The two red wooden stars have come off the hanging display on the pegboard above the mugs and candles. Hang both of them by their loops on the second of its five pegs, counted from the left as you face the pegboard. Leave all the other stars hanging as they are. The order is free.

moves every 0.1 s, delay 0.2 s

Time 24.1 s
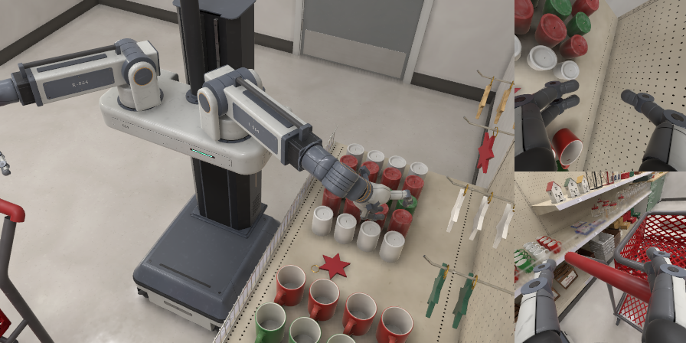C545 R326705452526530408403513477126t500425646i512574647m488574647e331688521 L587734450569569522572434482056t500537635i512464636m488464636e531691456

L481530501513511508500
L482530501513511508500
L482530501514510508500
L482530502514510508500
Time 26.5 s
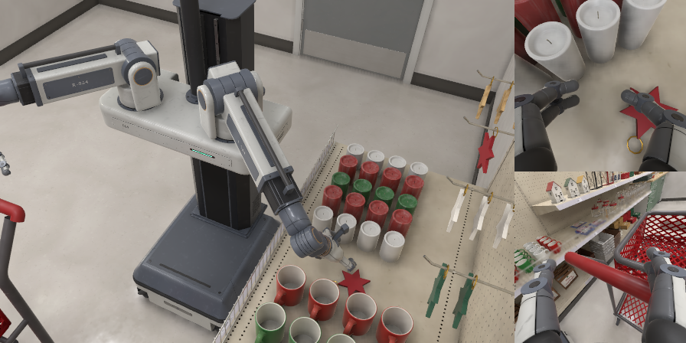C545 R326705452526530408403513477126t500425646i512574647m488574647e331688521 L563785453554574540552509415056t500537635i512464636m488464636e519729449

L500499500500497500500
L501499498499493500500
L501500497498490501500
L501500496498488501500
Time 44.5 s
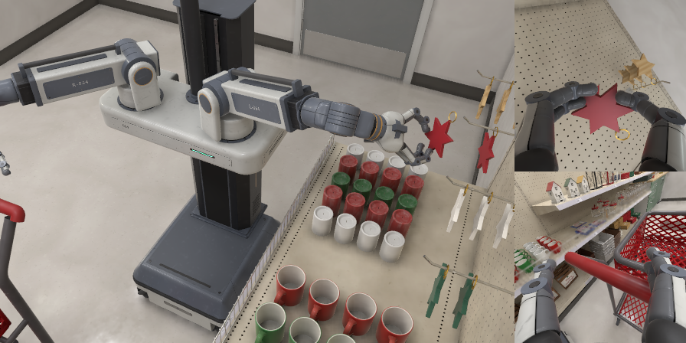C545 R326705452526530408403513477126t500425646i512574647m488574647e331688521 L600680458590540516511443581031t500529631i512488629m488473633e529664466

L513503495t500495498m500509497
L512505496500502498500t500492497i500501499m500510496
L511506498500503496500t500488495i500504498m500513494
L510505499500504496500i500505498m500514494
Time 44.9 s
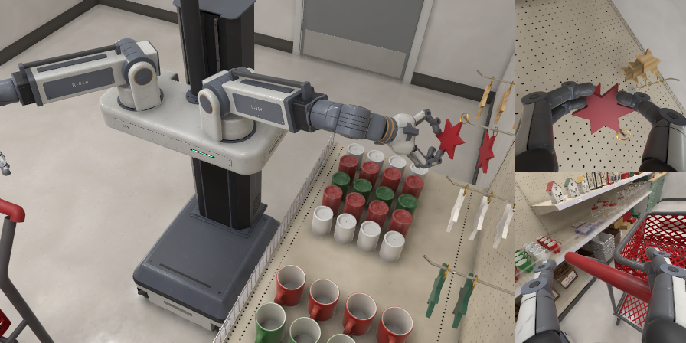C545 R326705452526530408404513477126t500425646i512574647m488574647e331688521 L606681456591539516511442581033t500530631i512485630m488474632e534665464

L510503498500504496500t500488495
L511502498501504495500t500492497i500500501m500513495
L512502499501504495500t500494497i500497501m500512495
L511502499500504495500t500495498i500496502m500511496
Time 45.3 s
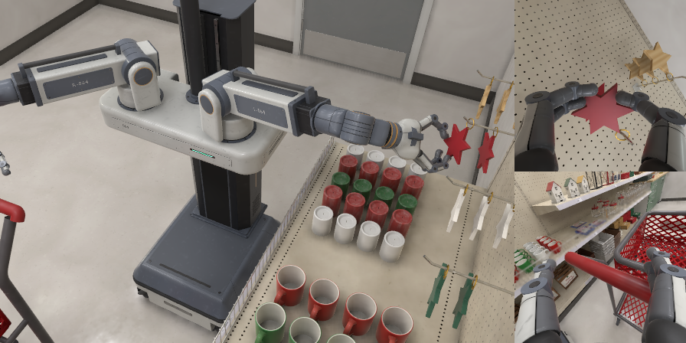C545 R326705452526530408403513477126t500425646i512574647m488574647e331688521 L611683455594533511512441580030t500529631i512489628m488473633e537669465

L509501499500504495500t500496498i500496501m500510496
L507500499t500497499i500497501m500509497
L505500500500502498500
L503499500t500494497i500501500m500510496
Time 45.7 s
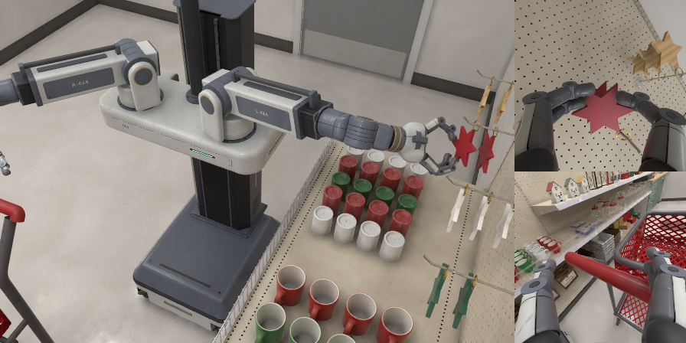C545 R326705452526530408403513477126t500425646i512574647m488574647e331688521 L615684454596527506512439579032t500529631i512485629m488474632e539673467

Lt500490496i500504499m500512495
Lt500487495i500505498m500514494
hold
Lt500491496i500502499m500511495
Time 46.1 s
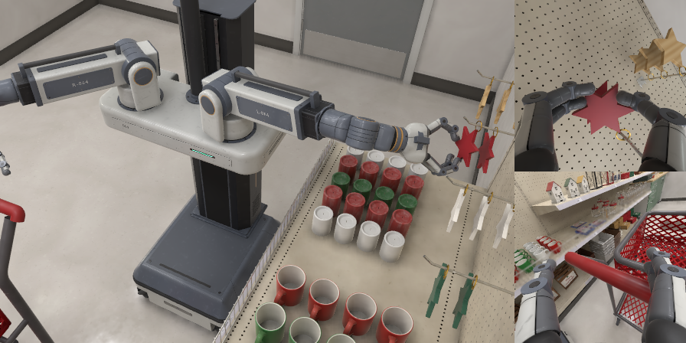C545 R326705452526530408403513477126t500425646i512574647m488574647e331688521 L617684454597526505512439578032t500530631i512487629m488474632e540674468

L500501500t500498499i500499501m500505499
L500502500t500502501i500497501m500500499
L500502500t500503503i500495501m500499499
Lt500504505i500494500m500497499
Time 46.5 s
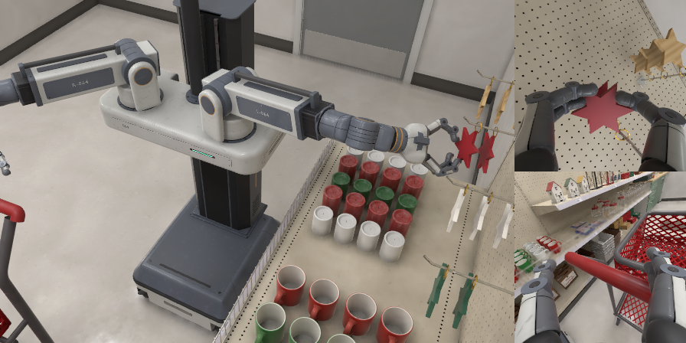C545 R326705452526530408403513477126t500425646i512574647m488574647e331688521 L617684454597526505512439578030t500528631i512489628m488473633e540674468

L500501501t500508510i500485501m500489504
Lt500514512i500473517m500482515
Lt500524509i500469517m500482513
L499499500t500517505i500477513m500489508
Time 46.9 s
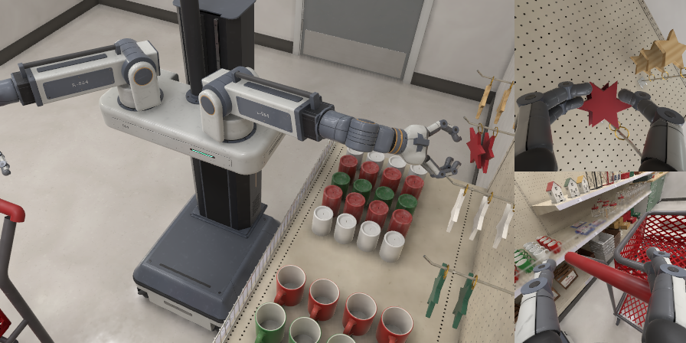C545 R326705452526530408403513477126t500425646i512574647m488574647e331688521 L617686454597526505512439578045t500535639i512478630m488467635e540675468

L496499500t500509501i500488504m500493502
L492498500t500498500
L487497500500500502500m500498501
L483497499500499504500t500498499
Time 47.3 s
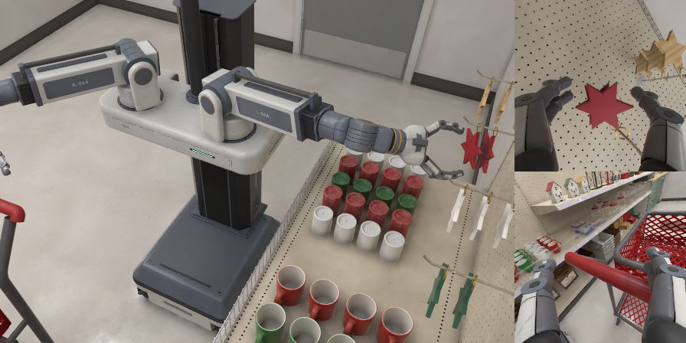C545 R326705452526530408403513477126t500425646i512574647m488574647e331688521 L616686454597526505512439578086t500554647i512451647m488451646e539675468

L480498498500498507500
L479501497500498511500
L476507496501497515500
L472513494502496516500
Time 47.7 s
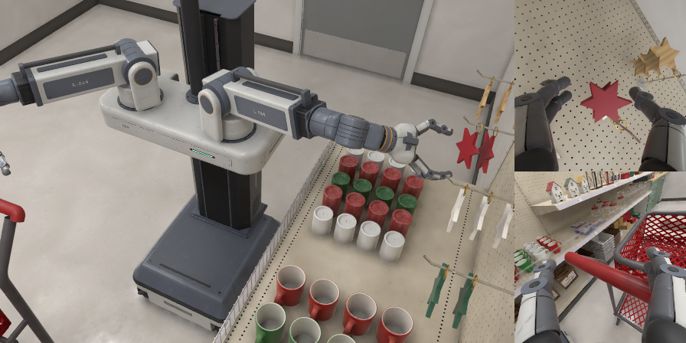C545 R326705452526530408403513477126t500425646i512574647m488574647e331688521 L608685453594533506516440579084t500551645i512450647m488450647e535672467

L469519492503496513500
L469524492504496509500
L471523493505496504500
L476519494505496499500
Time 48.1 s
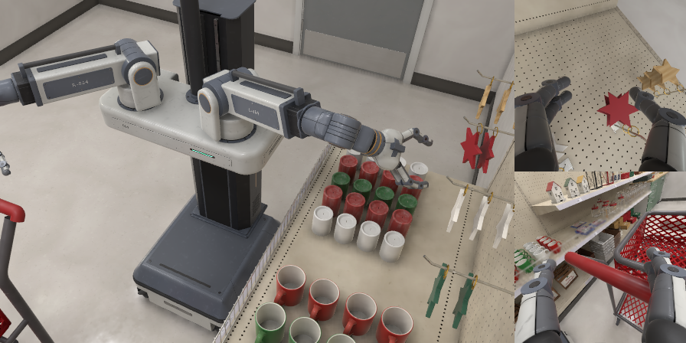C545 R326705452526530408403513477126t500425646i512574647m488574647e331688521 L596692450586550512523441578085t500552645i512450647m488450647e530668462

L482515496505497496500
L488510498504499496500
L494504499
L498500500
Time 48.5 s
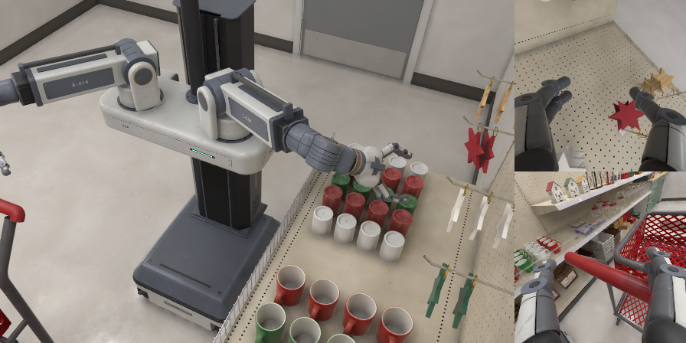C545 R326705452526530408403513477126t500425646i512574647m488574647e331688521 L586700448586547520518435574085t500552645i512450647m488450647e522675457

hold
hold
hold
hold
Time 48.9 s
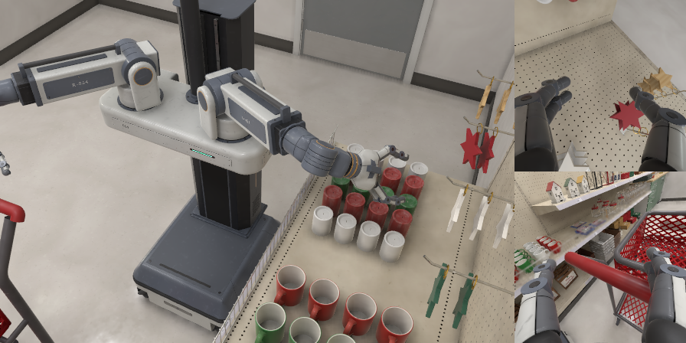C545 R326705452526530408403513477126t500425646i512574647m488574647e331688521 L585701448586546520518435574085t500552645i512450647m488450647e520677457

hold
hold
hold
hold
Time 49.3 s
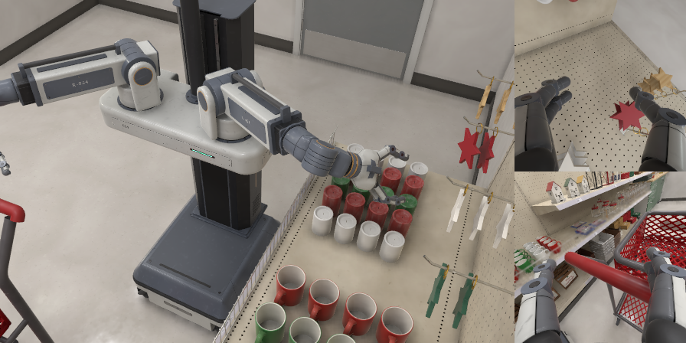C545 R326705452526530408403513477126t500425646i512574647m488574647e331688521 L585701448586546520518435574085t500552645i512450647m488450647e520677457

hold
hold
hold
hold
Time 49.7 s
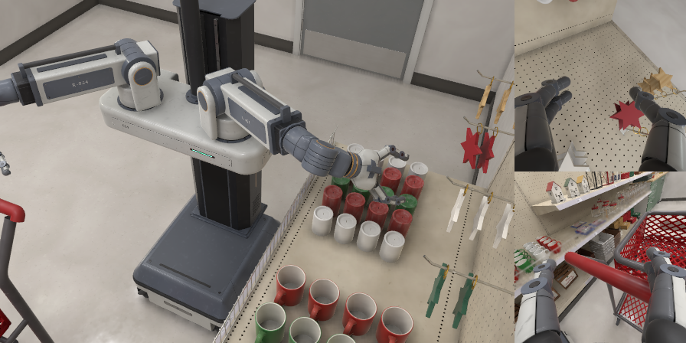C545 R326705452526530408403513477126t500425646i512574647m488574647e331688521 L585701448586546520518435574085t500552645i512450647m488450647e520677457

hold
hold
hold
hold
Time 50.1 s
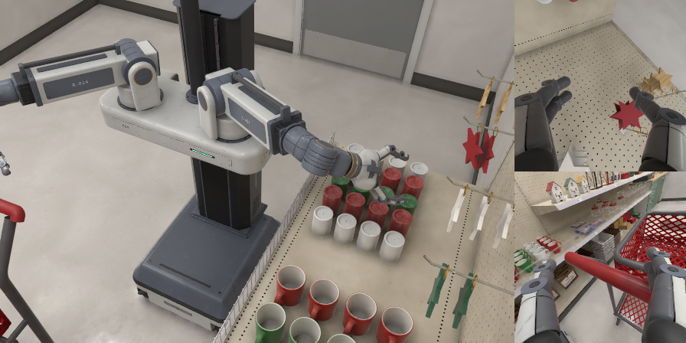C545 R326705452526530408403513477126t500425646i512574647m488574647e331688521 L585701448586546520518435574085t500552645i512450647m488450647e520677457

done
